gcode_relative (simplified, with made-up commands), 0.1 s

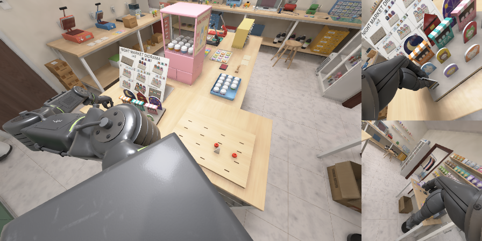R 479 -349 1313, 39 0 -92, 92 0 39, 81, tips 13 -10 103, 18 89 104, 3 90 105, -11 90 102, -24 88 86. L 2 732 907, -1 -2 -100, -83 -55 2, 0, tips 13 -31 105, 20 -44 106, 6 -43 106, -8 -35 50, -18 -34 45. Base. Head 57 54. Camera 90 62 1474, 32 50 -80, 84 -55 0

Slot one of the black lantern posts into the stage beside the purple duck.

T2 G91 G1 X0.4 Y0.5 Z-0.3 A-0.1 B-0.4 C-0.5 S0.0
